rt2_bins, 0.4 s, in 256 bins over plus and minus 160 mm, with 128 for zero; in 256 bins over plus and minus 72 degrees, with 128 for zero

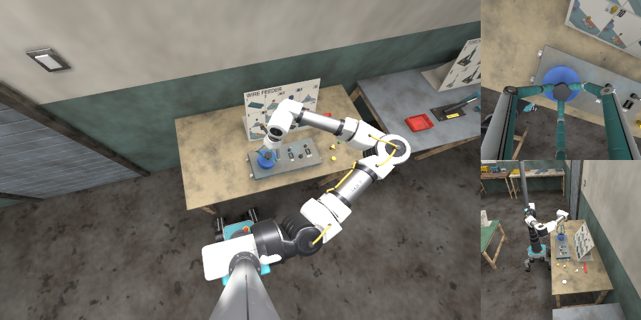R 420 -241 141, 0 0 -100, -15 -99 0, 33, tips 0 -22 198, 21 12 199, -19 11 199. Base. Camera 117 -22 976, 35 -8 -93, -24 -97 0

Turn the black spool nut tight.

0 128 127 128 128 128 50 228 128 130 128 126 126 127 130 127 127 128 128 128
